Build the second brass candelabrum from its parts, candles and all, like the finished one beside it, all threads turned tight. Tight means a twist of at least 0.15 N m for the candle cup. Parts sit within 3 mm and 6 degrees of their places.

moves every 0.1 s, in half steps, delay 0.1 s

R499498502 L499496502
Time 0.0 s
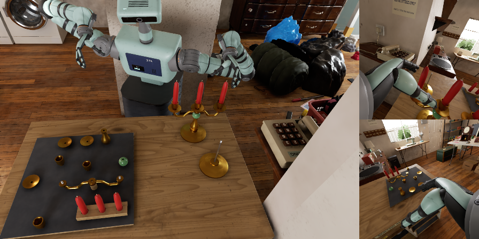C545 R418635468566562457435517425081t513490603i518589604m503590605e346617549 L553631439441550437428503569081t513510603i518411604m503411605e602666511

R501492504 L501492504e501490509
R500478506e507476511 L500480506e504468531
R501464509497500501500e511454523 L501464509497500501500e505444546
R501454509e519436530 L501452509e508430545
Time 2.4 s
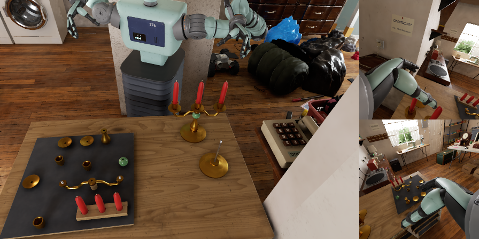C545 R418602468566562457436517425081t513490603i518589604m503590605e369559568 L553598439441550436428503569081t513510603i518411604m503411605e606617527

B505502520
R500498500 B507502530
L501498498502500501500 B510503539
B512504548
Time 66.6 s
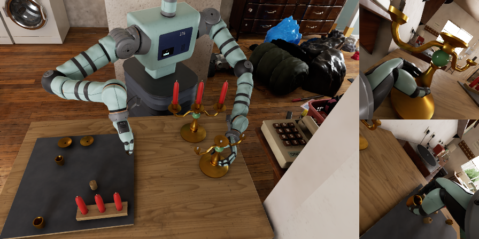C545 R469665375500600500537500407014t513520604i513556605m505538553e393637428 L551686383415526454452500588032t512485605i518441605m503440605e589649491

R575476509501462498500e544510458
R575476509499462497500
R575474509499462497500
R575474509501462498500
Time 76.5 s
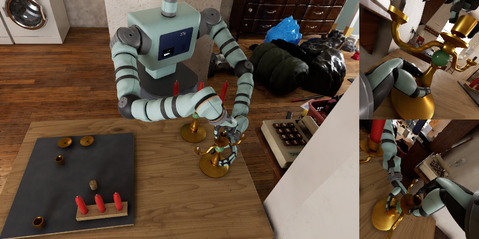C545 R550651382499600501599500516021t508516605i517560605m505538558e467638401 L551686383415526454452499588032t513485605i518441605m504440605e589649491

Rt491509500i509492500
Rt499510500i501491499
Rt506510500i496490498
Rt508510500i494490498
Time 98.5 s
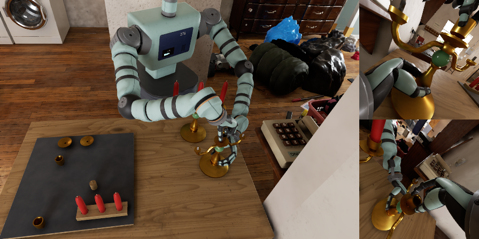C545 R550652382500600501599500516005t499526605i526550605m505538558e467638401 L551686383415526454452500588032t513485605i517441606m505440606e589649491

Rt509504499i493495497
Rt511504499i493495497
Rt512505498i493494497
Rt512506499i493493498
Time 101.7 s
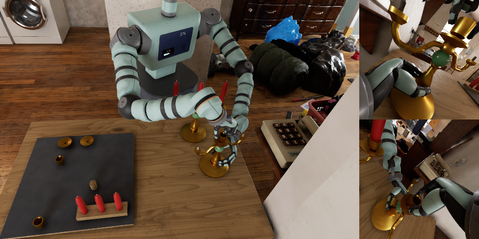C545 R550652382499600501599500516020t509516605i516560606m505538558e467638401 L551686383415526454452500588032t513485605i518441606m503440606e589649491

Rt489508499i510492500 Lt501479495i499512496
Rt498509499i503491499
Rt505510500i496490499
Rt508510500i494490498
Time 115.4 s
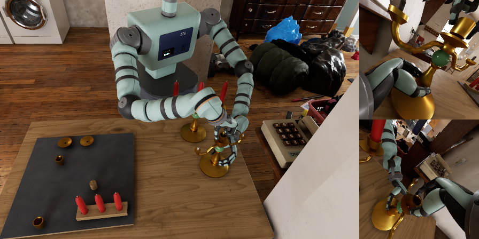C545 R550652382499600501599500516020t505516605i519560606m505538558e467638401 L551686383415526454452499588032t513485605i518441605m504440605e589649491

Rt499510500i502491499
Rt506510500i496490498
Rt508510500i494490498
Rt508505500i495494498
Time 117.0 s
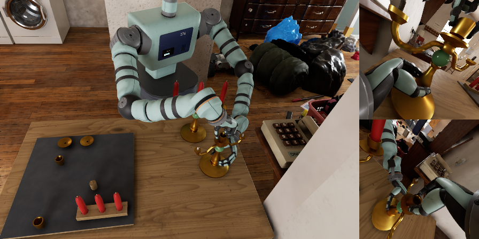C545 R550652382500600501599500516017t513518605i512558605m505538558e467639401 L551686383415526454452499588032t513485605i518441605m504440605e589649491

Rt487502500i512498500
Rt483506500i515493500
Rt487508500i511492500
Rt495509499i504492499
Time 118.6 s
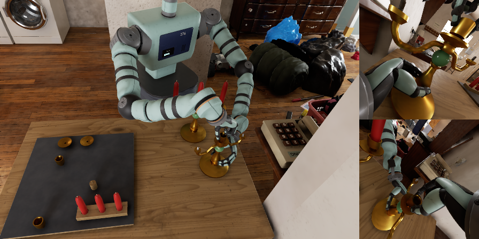C545 R550652382499600501599500516014t509520605i515556605m505538558e467639401 L551686383415526454452499588032t513485605i518441605m504440605e589649491

Rt502496500i498504500
Rt502495500i499505500
Rt497497500i503503500
Rt489500500i509500500
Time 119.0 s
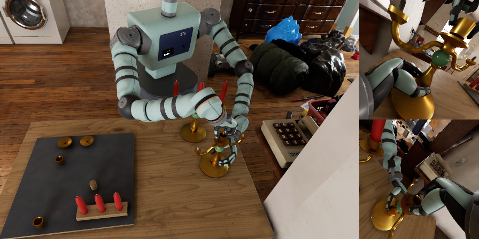C545 R550652383500600501599500516019t513517605i512559605m505538558e467638401 L551686383415526454452500588032t513485605i518441605m504440605e589649491

Rt484505500i515495500
Rt484508499i513493500
Rt492509500i507492500
Rt501510500i500491499
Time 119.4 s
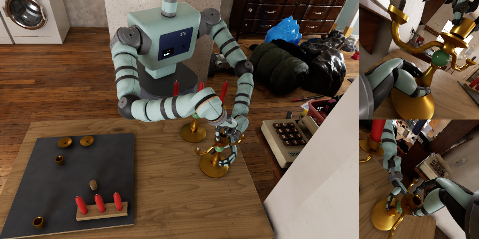C545 R550652382499600501599500516016t499519605i526557606m505538558e467638401 L551686383415526454452499588032t513485605i518441605m504440605e589649491

Rt507511500i495490498
Rt509507500i495492498
Ri495493498
Rt508504500i495494498
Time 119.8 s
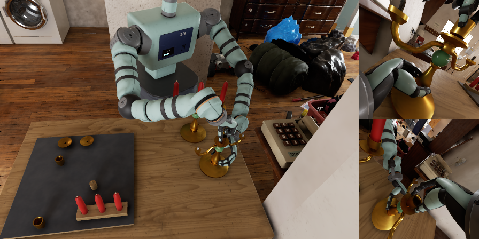C545 R550652382499600501599500516005t498526605i526551605m505538558e467638401 L551686383415526454452499588032t513485605i518441605m504440605e589649491

Rt509504500i494494498
Rt510504499i493495497
Rt511505498i493495497
Rt511506498i492494497
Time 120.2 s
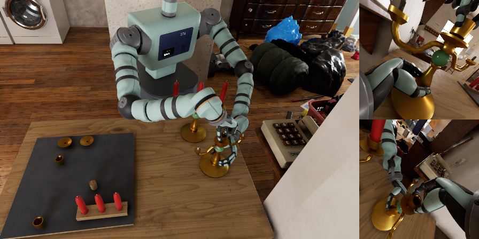C545 R550652382500600501599500516009t502523605i523553606m505538558e467638401 L551686383415526454452499588032t513485605i518441605m504440605e589649491

Rt510507498i493493498
Rt509508498
Rt505500500i497500500
Rt504498500i499502500 Lt501479495
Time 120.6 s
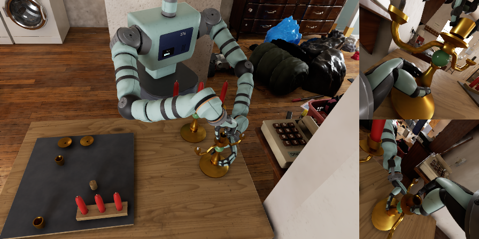C545 R550652382500600501599500516014t510520605i513556605m505538558e467639401 L551686383415526454452499588032t513485605i518441605m504440605e589649491

Rt503495500i499505500
Rt500496500i501504500
Rt492498500i506502500
Rt485503500i513497500
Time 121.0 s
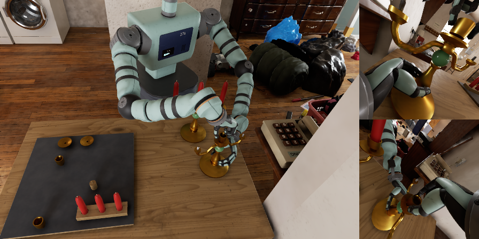C545 R550652383500600501599500516020t514516605i512560605m505538558e467638401 L551686383415526454452499588032t513485605i518441605m504440605e589649491

Rt483507500i515493500
Rt489509499i510492499
Rt498510500i503491499
Rt505511500i497490498
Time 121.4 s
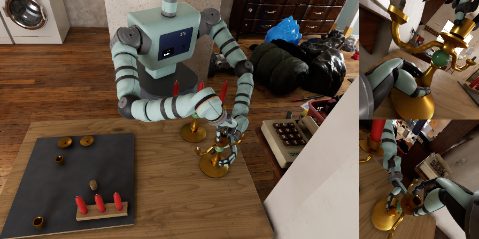C545 R550652382499600501599500516014t497520605i527555606m505538558e467638401 L551686383415526454452499588032t513485605i518441605m504440605e589649491

Rt508510500i494490498
Rt508506500i495493498
Rt508505500i495494498
Rt508504500i494494498
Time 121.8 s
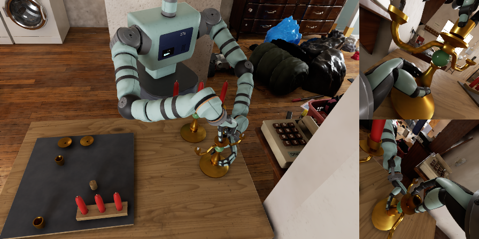C545 R550652382500600501599500516006t499526605i526550605m505538558e467638401 L551686383415526454452499588032t513485605i518441605m504440605e589649491

Rt509504499i493495498
Rt511505499i493495498
Rt512506498i493495497
Rt512507498i493494497
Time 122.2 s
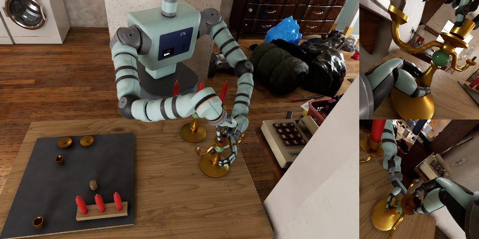C545 R550652383500600501599500516010t502522605i522553606m505538558e467638401 L551686383415526454452499588032t513485605i518441605m504440605e589649491

Rt511508498i494493498
Rt509509498
Rt505499500i497501500
Rt504496500i498504500
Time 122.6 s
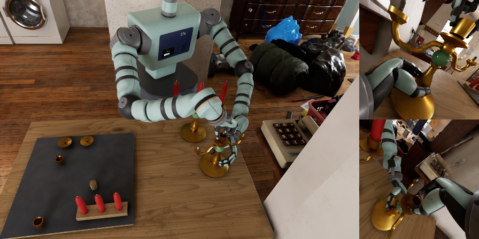C545 R550652382500600501599500516014t510520605i514556606m505538558e467639401 L551686383415526454452499588032t513485605i518441605m504440605e589649491

Rt503495500i499504500
Rt496497500i504503500
Rt488501500i511499500
Rt483506500i515495500
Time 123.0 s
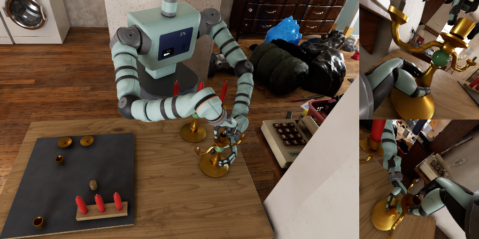C545 R550652383500600501599500516020t513516605i513560606m505538558e467638401 L551686383415526454452499588032t513485605i518441605m504440605e589649491

Rt486508499i513493500
Rt494509499i506492499
Rt503510500i499490498
Rt507511500i494489498
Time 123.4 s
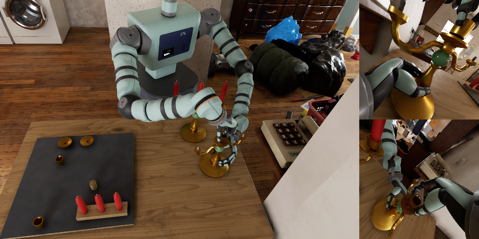C545 R550652382499600501599500516011t496522605i528554606m505538558e467638401 L551686383415526454452499588032t513485605i518441605m504440605e589649491

Rt508507500
Rt508505500i495494498
Ri495495498
Rt509504499i493495497
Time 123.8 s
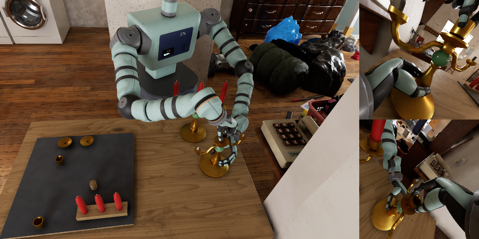C545 R550652382500600501599500516005t499526605i526550606m505538558e467638401 L551686383415526454452499588032t513485605i518441605m504440605e589649491

Rt511504499i493495497
Rt512504499i493495498
Rt512505499i493494498
Rt511507499i493493498
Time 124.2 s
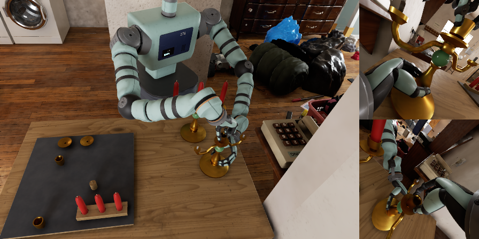C545 R550652383500600501599500516010t503523605i521554605m505538558e467639401 L551686383415526454452499588032t513485605i518441605m504440605e589649491

Rt511508498 Lt503479495i499511498
Rt507508498i498493498
Rt506504499i499497499
Rt505497500i499503500
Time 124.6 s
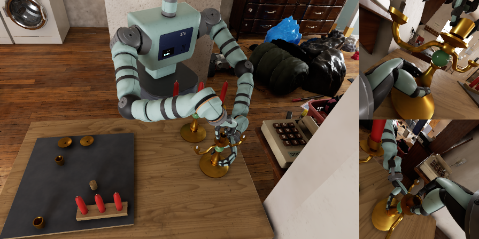C545 R550652383500600501599500517014t509520605i513555605m505538558e467639401 L551686383415526454452499588032t513485605i518441606m504440606e589649491

Rt505495500i499505500
Rt503496500
Rt500498500
Rt499499500
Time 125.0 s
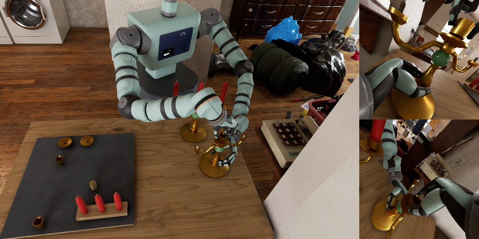C545 R550652382499600501599500516020t514516605i513560606m505538558e467638401 L551686383415526454452500588032t513485605i518441606m504440606e589649491

hold
R499498502
Rt500501500i500502500m500499503
hold
R501496504m500499503
R501486504t500495500i500506500
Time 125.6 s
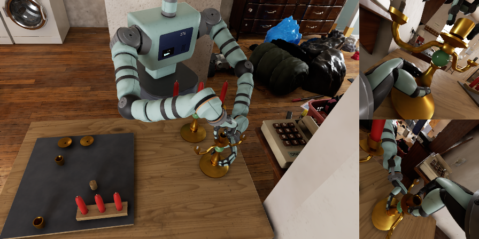C545 R550652382499600501599500516021t513516605i512562606m505537560e467639401 L551686383415526454452500588032t513485605i518441606m504440606e589649491

R499472504m500500501
R499468502
R499472502
R499482504
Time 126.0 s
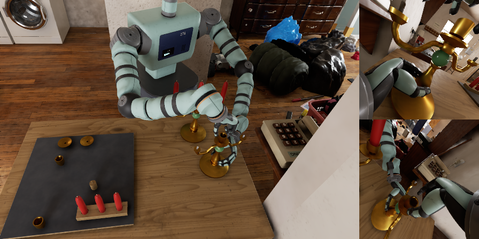C545 R550648382499600501599500516028t513512605i512567606m505536562e467636401 L551686383415526454452500588032t513485605i518441606m504440606e589649491

hold
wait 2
Rt500499500i501502500m500500502
Rt500493501i502509501m499501515
Rt500485500i503513501m498517534
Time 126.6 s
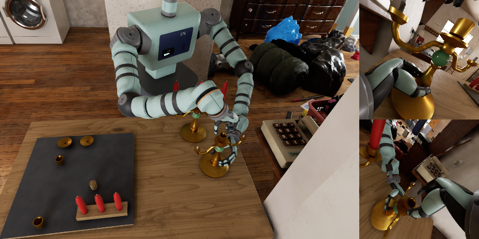C545 R550646382499600501599500516029t513511605i513568606m505537562e467635400 L551686383415526454452500588032t513485605i518441606m504440606e589649491

Rt500481499i504518499m498537540
Rt500485498i504514498m499547529
Rm500539512
Rm500523501
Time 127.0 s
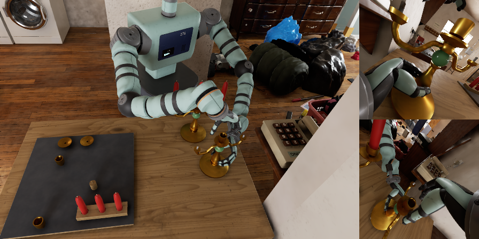C545 R550646382499600501599500516071t513493604i517586605m503566604e467635400 L551686383415526454452500588032t513485605i518441606m504440606e589649491

hold
Rt500501500i500498500m500500499
R499504502t500507501i500493501m500492500
R499512502t500512501i500489500m500488500
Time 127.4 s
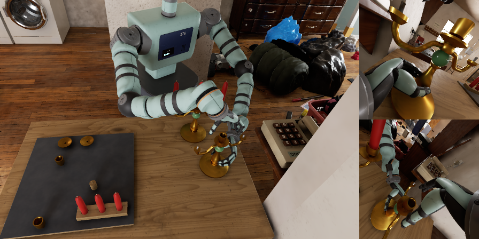C545 R550646382499600501599500516081t513490603i518587605m503588605e467635400 L551686383415526454452500588032t513485605i518441606m504440606e589649491

R499514504t500515501m500488500
R499514504t500512500m500488500
R499516504498500499500t500511500i500494499m500488500
R499514504t500506500i500489500m500490500
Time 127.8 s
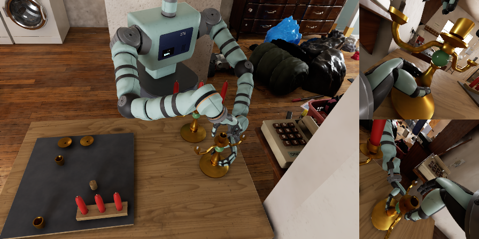C545 R550650382500600501599500516058t513504605i518575605m503574605e467637401 L551686383415526454452500588032t513485605i518441606m504440606e589649491

R499508504t500505500m500495500
Rt500504500i500495500m500497500
Rt500504500i500497500
Rt500501500
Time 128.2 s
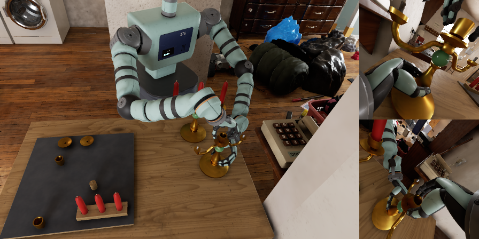C545 R550652383500600500599500516041t513511605i518565605m503565605e466639401 L551686383415526454452500588032t513485605i518441606m504440606e589649491

Rm500499500
Rt500504500i500495500m500495500
Ri500495500m500495500
Rt500505500i500495500m500495500 Lt501479495i499512497
Rt500505500i500495500m500495500
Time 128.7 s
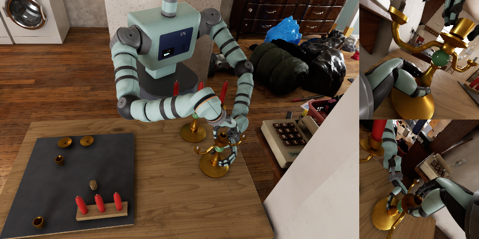C545 R550652383500600500599500516033t513515605i518561605m503561605e466639401 L551686383415526454452500588032t513485605i518441606m504440606e589649491

Rt500505500i500495500m500495500
Rt500505500i500495500m500495500
Rt500500499i500499500m500497500
Rt501510498i500493498m500497499
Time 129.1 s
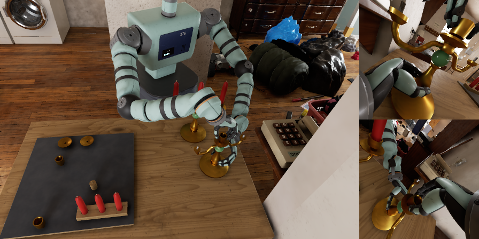C545 R550652383500600500599500516025t513519605i518557606m503556606e466639401 L551686383415526454452500588032t513485605i517441606m504440606e589649491

Rt502521493i499486495m500494497
Rt503530489i499480493m500490496
Ri499481493
Rt503529489i499480493m501490496
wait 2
R501496503500514500500
R501496503500530500500
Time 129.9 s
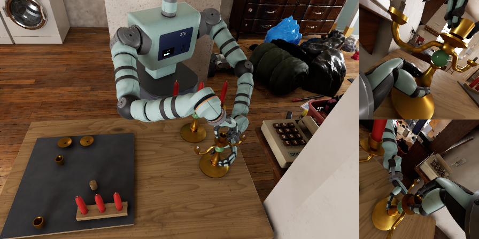C545 R550652383500600501599500515021t513521604i517555605m504555605e466639401 L551686383415526454452500588032t513485605i517441606m504440606e589649491

R499496502500534500500
R499496502500534500500
R500496500500534500500t503526490i500483493m500491496
R499496502498534499500t504529489i500482493m500490496
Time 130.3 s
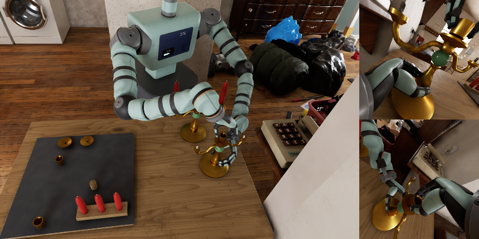C545 R550652383500600501599500489021t512521604i517555605m504555605e463639401 L551686383415526454452500588032t512485605i517441606m504440606e589649491

R499496502497534501500e500502500
R498496499500536500500
R499496502500536500500t506529489
R499496502500534500500
